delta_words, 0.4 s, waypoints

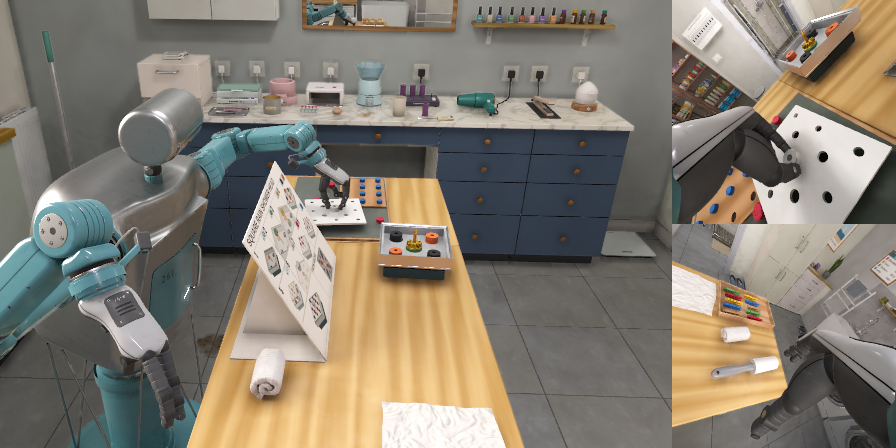R -229 516 574, 0 100 0, 71 0 -71, 96, tips 15 -12 123, 21 106 124, 4 106 125. L 5 699 1549, 0 100 0, -99 0 17, 10, tips 15 -28 124, 15 -62 125, 7 -44 71. Base. Camera 1588, 0 44 90, 100 -1 0

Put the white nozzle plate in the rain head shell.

R down 1 tipaway 0 L right 32 up 64 near 34 tipaway 0 close 10t502480494i503518493m500500496 B500500500
